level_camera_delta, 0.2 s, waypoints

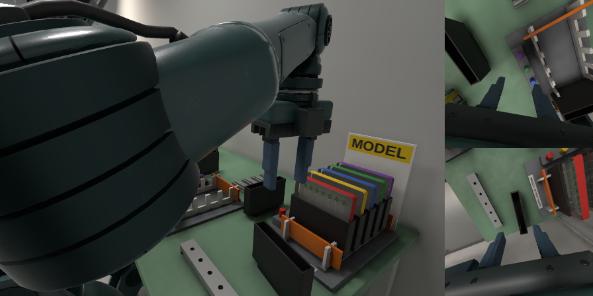R 102 145 329, -1 100 0, 91 1 41, 50. L -107 225 710, 0 100 0, -11 0 -99, 50. Base. Camera 358, 0 28 96, 100 -1 0

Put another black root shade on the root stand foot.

R500500500 L507501530500482500500 B500500500
